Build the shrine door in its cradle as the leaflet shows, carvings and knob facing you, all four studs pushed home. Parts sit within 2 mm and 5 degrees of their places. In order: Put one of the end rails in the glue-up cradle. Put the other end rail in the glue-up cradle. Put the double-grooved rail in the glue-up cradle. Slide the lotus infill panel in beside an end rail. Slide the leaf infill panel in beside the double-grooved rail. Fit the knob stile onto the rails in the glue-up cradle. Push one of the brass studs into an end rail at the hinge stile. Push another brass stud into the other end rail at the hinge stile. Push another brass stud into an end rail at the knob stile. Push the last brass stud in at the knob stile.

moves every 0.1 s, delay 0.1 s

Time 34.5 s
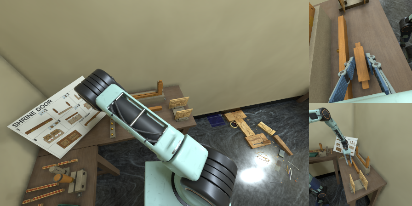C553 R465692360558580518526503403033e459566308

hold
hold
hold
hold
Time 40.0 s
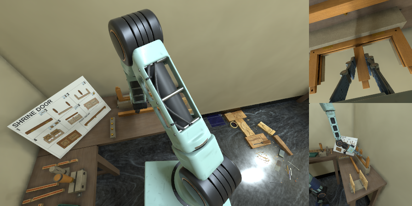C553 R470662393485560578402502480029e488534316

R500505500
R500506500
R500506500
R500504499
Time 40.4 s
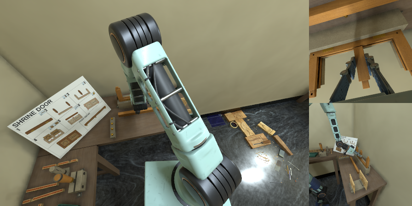C553 R470664393485560578402502480029e487536318

R500502499
hold
hold
R500502500499500500513
hold
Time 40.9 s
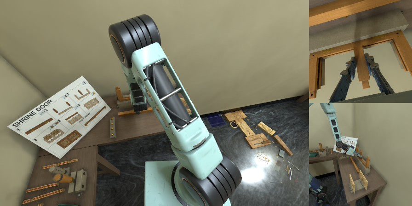C553 R470664393485560579402502480029e487537318

R500501500
hold
R501498497
R502492490
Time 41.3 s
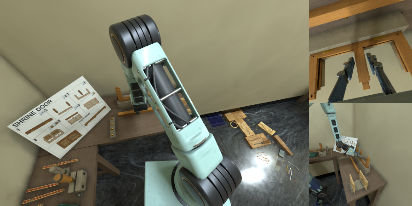C553 R470665393485561578402502480042e487537318

R504487484500501501490
R509487482497504504500
R518491483494508507500
R530495486492511509500
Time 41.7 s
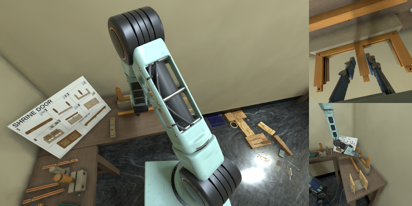C553 R472660387485561578402499482032e489531315

R538498488492512510500
R543499489492513510500
R542500489492514510500
R541499488491514509500
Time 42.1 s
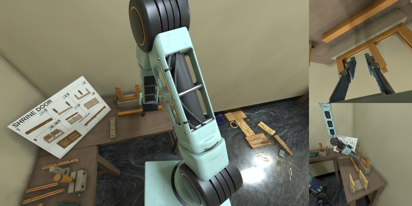C553 R487659381489568572401484501032e501525315

R540499488491515509500
R537498489492515508500
R535498489492515508500
R532497489492514508500
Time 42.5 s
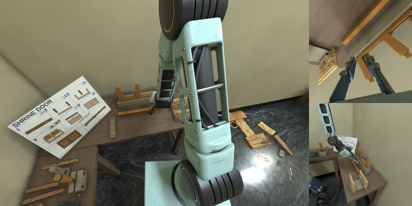C553 R505658376495576565408472526033e514519314

R531497488491515508500
R530497488491515507500
R529497489491515507500
R528497489491515507500
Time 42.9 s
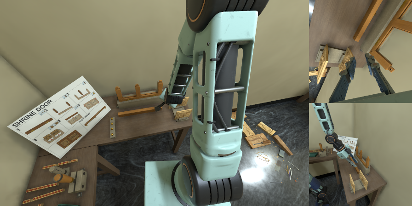C553 R518657370499583555420466549033e525514309

R528498489490515506500
R527498489490515506500
R525499490490514506500
R525500490489514505500
